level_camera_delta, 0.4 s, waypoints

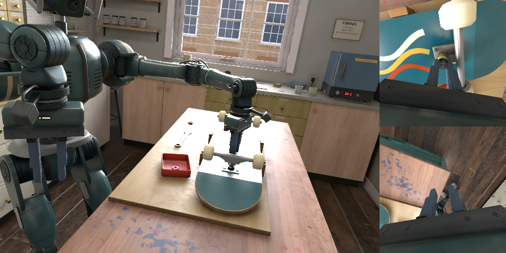R -214 254 431, 0 100 0, -93 0 -37, 26. L 186 366 874, 0 100 0, -57 0 -82, 16. Base. Camera 492, 3 32 95, 100 -10 0

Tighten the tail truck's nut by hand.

R500500501 L500500500500500500515 B500500500
